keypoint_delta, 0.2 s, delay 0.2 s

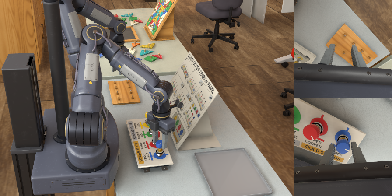R 63 888 1237, 0 100 0, 67 0 -74, 39. L -129 798 1697, 0 100 0, -74 0 67, 39. Base. Camera 1839, 1 49 87, 100 -1 0

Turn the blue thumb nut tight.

R500500500481500464519499536
